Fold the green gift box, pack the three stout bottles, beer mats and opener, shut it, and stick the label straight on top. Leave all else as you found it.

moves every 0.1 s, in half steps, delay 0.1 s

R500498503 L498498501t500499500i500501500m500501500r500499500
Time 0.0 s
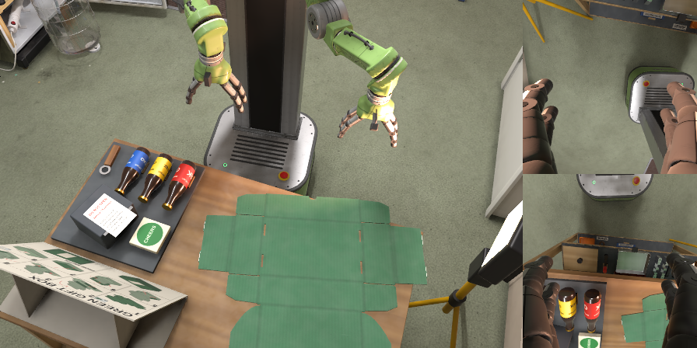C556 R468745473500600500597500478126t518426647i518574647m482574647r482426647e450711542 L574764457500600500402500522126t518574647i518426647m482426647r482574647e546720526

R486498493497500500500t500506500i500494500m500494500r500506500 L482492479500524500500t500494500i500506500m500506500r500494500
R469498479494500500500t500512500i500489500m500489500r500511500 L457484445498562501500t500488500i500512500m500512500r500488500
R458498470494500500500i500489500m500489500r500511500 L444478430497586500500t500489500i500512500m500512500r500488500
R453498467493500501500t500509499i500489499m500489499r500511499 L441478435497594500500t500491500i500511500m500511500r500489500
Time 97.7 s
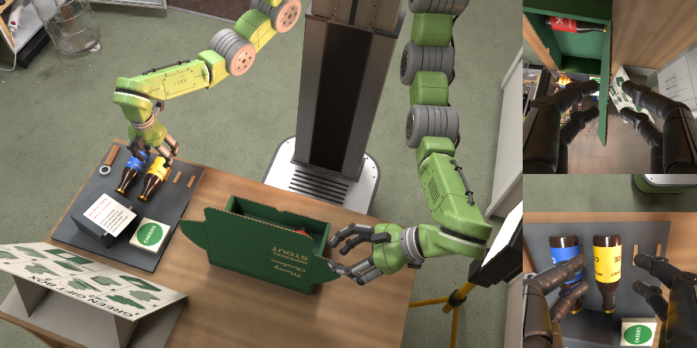C556 R428763438502600505595500468055t518464646i518536646m482536647r482464647e480717489 L539726346427567514482501402025t519521646i518479646m482479647r482521647e592702412

hold
R495526497500508500500e497494497 Le500500497
R489552491500516500500
R492558488
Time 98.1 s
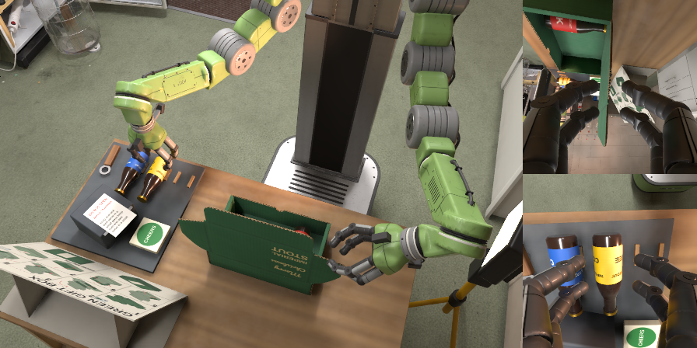C556 R426769437502600505593500462055t518464646i518536646m482536647r482464647e479717488 L539725346427567514482501402025t519521646i518479646m482479647r482521647e592703412

R496552490498504501500
R499542496
R501528502
R501514504
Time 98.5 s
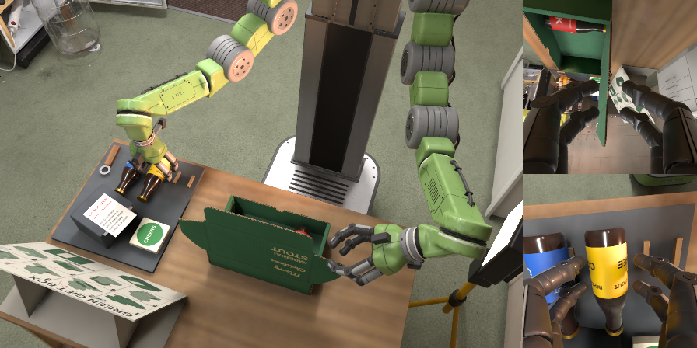C556 R426777436502600505592500461055t518464646i518536646m482536647r482465647e479720487 L539726346427567514482501402025t519521646i518479646m482479647r482521647e592703412

hold
Rr500497500
Rt500502500i500497500m500497500r500502500
Rt500505500i500495500m500495500r500505500
Rm500495500
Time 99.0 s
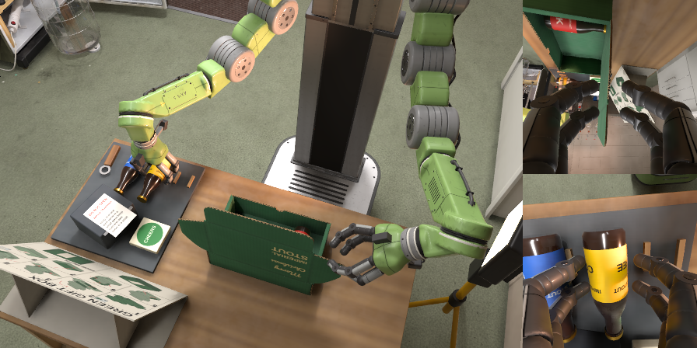C556 R426778436501600505592501461054t518465646i518535646m482535647r482468646e479721487 L539726346427567514482501402025t519521646i518479646m482479647r482521647e592703412

Rt500505500i500495500m500495500r500505500
Rt500504500i500495500m500495500r500499500
Rt500504500i500495500m500499500
Rt500499500i500499500
Rt500506499i500492498m500490498r500511498
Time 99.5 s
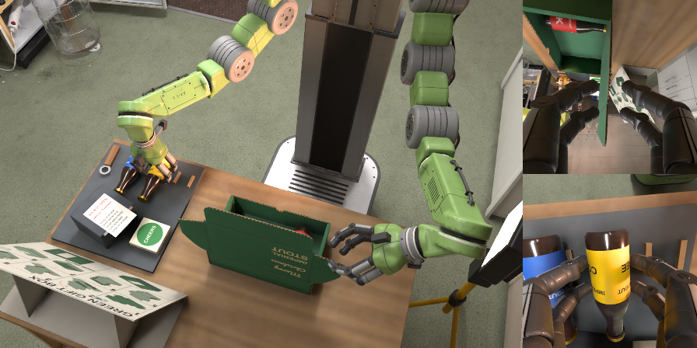C556 R426779436502600505592500461043t518470647i518529647m482531647r482471646e479721487 L539726346427567514482501402025t519521646i518479646m482479647r482521647e592703412

Rt500513497i500482495m500480495r500521495
Rt500519494i500475491m500473491r500527491
Ri500476492r500524492
hold
Rt500517495
hold
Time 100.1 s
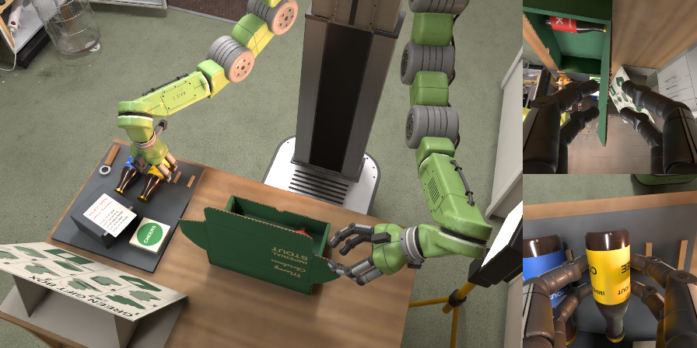C556 R426779436502600505592500461040t518471646i518528646m482529646r482474646e479721488 L539726346427567514482501402025t519521646i518479646m482479647r482521647e592703412

hold
hold
hold
R503496500
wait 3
R503470503
R507438505
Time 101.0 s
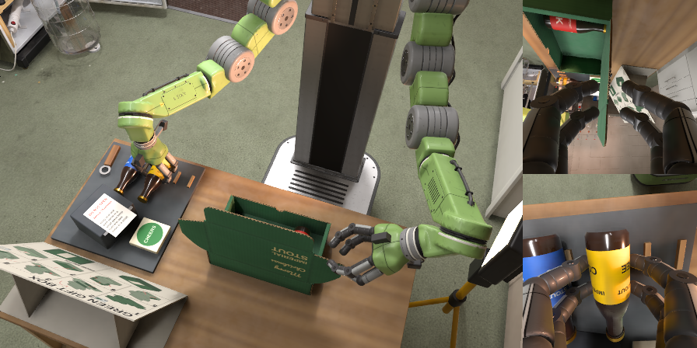C556 R426779436502600505592500461040t518471646i518528646m482529646r482474646e479721487 L539726346427567514482501402025t519521646i518479646m482479647r482521647e592703412

R526412499500498500500
R548404488
R568430459500496500500
R584466432
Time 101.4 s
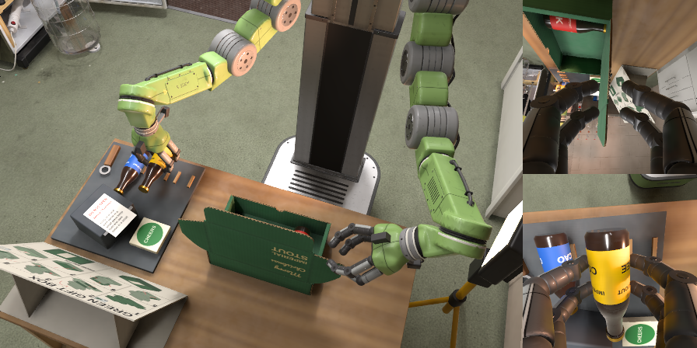C556 R433761434501600504592501462040t518471646i518528646m482529646r482474646e483714487 L539726346427567514482501402025t519521646i518479646m482479647r482521647e592703412

R591486418500496497500
R589488417500496497500
R589488417499496498500
R591486418499496498500
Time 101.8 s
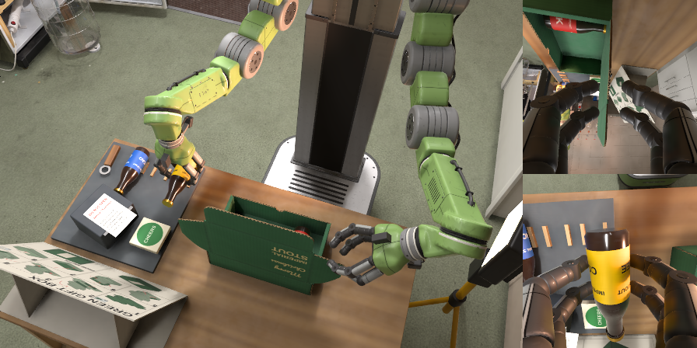C556 R450758419502600505593500464040t518472646i518528646m482529646r482474646e486713481 L539726346427567514482501402025t519521646i518479646m482479647r482521647e592703412

R592486420
R593488421497496500500e522486443
R600494432e530490452
R606498445
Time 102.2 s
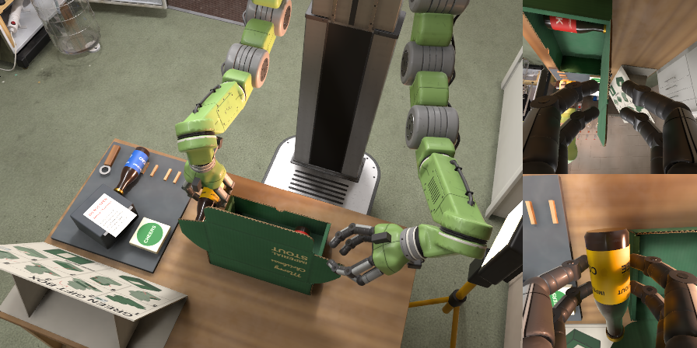C556 R472756399501600505595501467040t518472646i518528646m482529646r482474646e493711467 L539726346427567514482501402025t519521646i518479646m482479647r482521647e592703412

R612500452
R612502455
R602512459
R589526465
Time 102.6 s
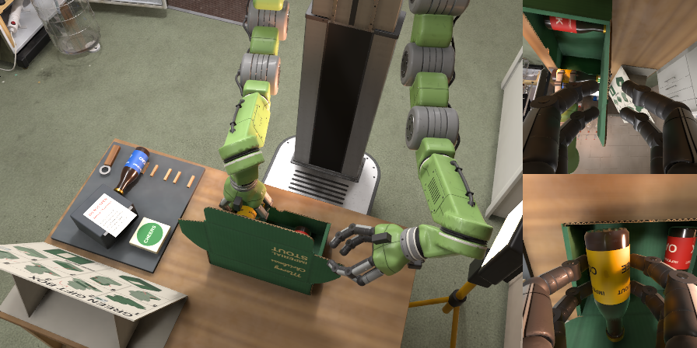C556 R496758388501600505595501467040t518472646i518528646m482529646r482474646e502711460 L539726346427567514482501402025t519521646i518479646m482479647r482521647e592703412

R560550477499500498500
R531568487
R512574495
R501568502
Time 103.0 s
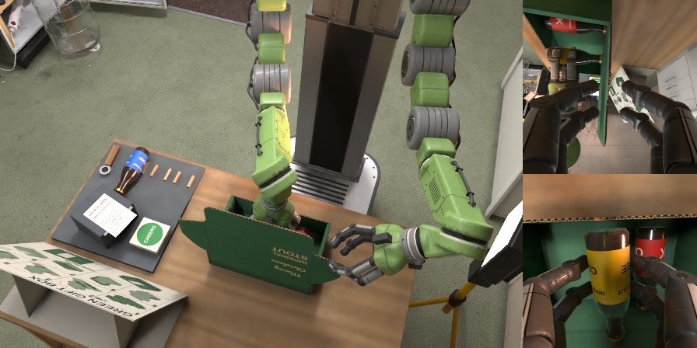C556 R507770383501600506595501467040t518472646i518528646m482529646r482474646e506716457 L539726346427567514482501402025t519521646i518479646m482479647r482521647e592703412

R498550504
R498532504t500513497i500482495m500481495r500518495
R500516503t500504499i500494499m500494499r500507499
R500514506t500499500i500501500m500501500r500499500
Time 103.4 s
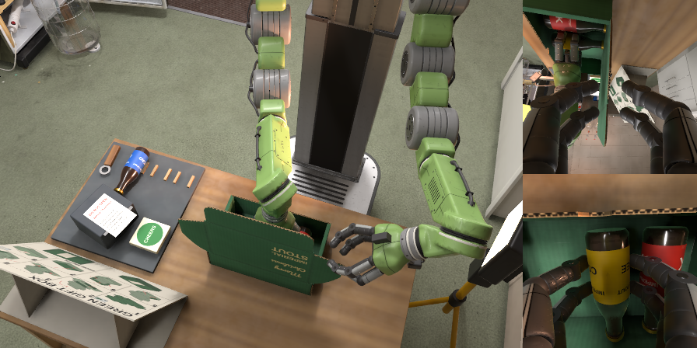C556 R507779383502600504595500467040t518471646i518528646m482529646r482473646e506719458 L539725346427567514482501402025t519521646i518479646m482479647r482521647e592703412

Rt500499500i500501500m500501500
Rt500499500i500502500m500502500r500499500
Rt500498500i500502500m500502500r500498500
Rt500496500i500504500m500504500r500497500
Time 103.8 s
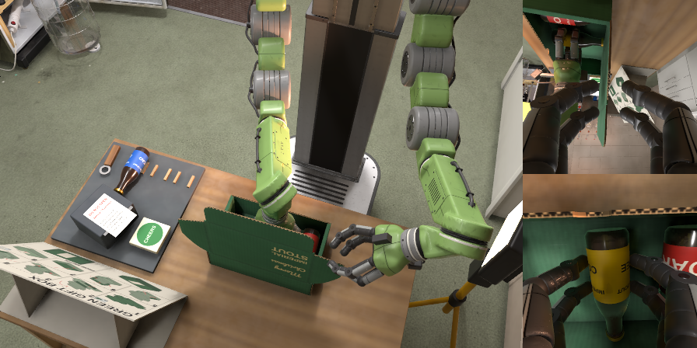C556 R507781383502600505595500467045t518469647i518530646m482532647r482471647e506719458 L539726346427567514482501402025t519521646i518479646m482479647r482521647e592703412

Rt500497500i500503500
Ri500503500m500502500r500496500
hold
Rr500497500
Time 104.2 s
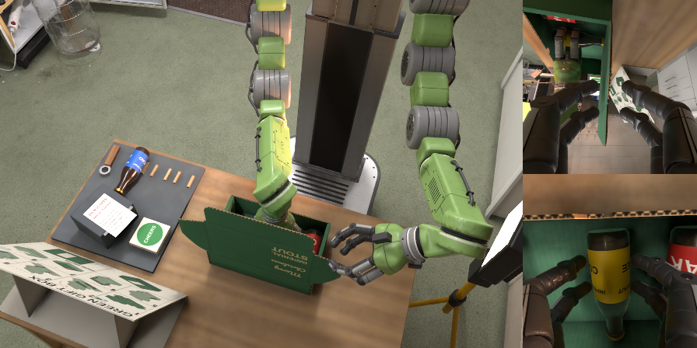C556 R507780383502600505595500467051t518466646i518533646m482535647r482468647e506719458 L539726346427567514482501402025t519521646i518479646m482479647r482521647e592703412

hold
hold
hold
hold
R498500504
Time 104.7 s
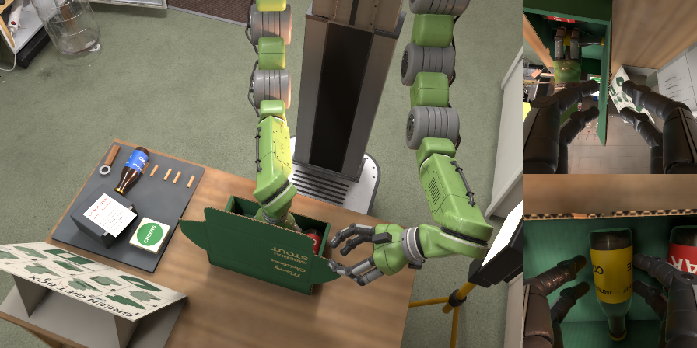C556 R507780383502600505595500467052t518466646i518534646m482535647r482466647e506719458 L539726346427567514482501402025t519521646i518479646m482479647r482521647e592703412

Rm500499499
R497498503
R497498503
hold
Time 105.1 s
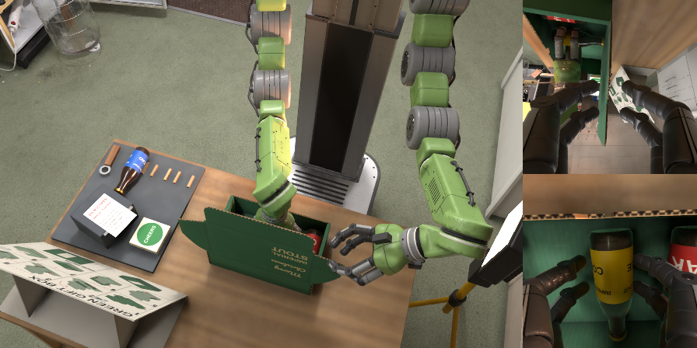C556 R507781384502600505595500467052t518466646i518534646m482535646r482466647e506719458 L539726346427567514482501402025t519521646i518479646m482479647r482521647e592703412

Rm500499500
R500492503
R500458506
R497420508t500498500i500502500m500500501r500498500
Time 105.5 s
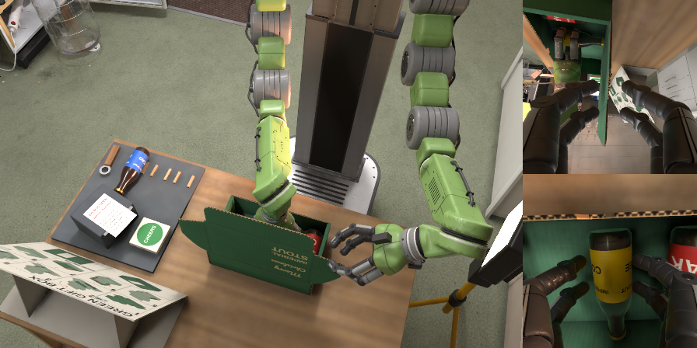C556 R507777384502600505595500467052t518466646i518534646m482534646r482466647e506719459 L539726346427567514482501402025t519521646i518479646m482479647r482521647e592703412

R487406519m500501500
R471412533
R435442544m500501500
R401472551
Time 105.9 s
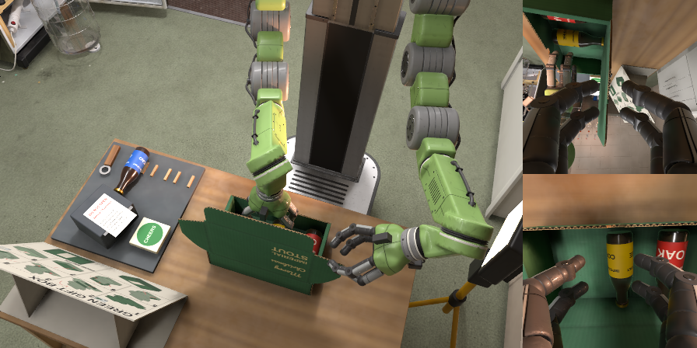C556 R503761388502600504595499467055t518464646i518536646m482535646r482464647e504715461 L539726346427567514482501402025t519521646i518479646m482479647r482521647e592703412

R384492553
R380496554
R380496554
R380496554
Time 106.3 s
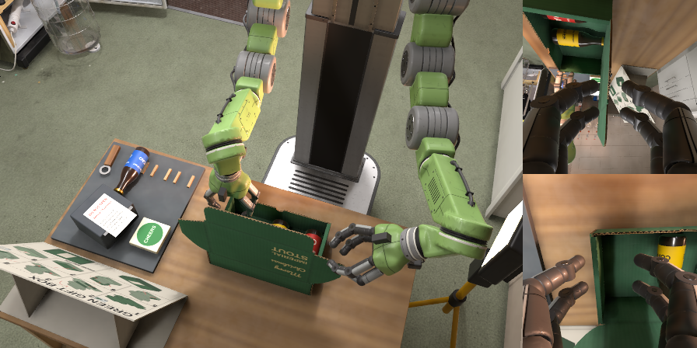C556 R475759400502600504595499467056t518464646i518536646m482536647r482464647e493715470 L539726346427567514482501402025t519521646i518479646m482479647r482521647e592703412

R384498559
R388502566
R394506574
R398508578
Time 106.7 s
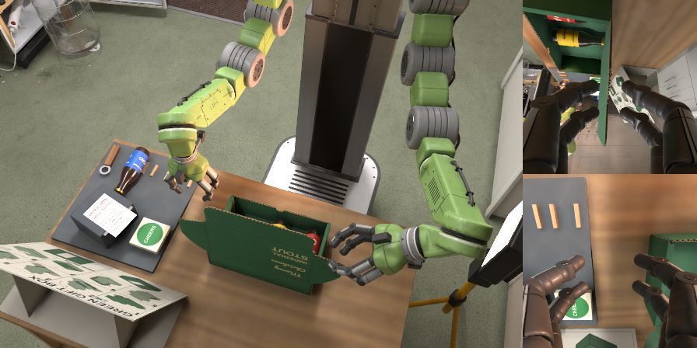C556 R451759413502600504595499467056t518464646i518536646m482536647r482464647e485715477 L539726346427567514482501402025t519521646i518479646m482479647r482521647e592703412

R398508581
R400508580
R401510581
R401508581501502502500
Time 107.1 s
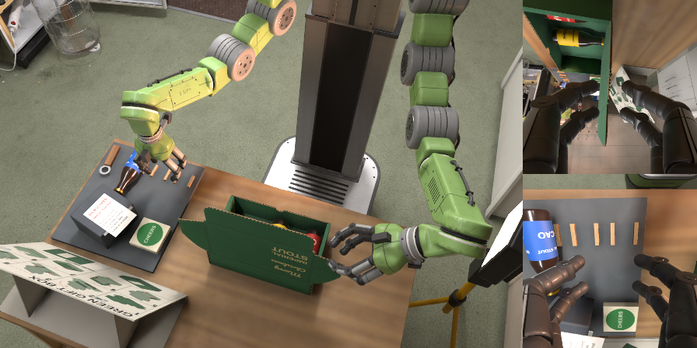C556 R429761430502600504595499467056t518464646i518536646m482536647r482464647e478715484 L539726346427567514482501402025t519521646i518479646m482479647r482521647e592703412

R400508580
R407506573
R443504547
R482500519
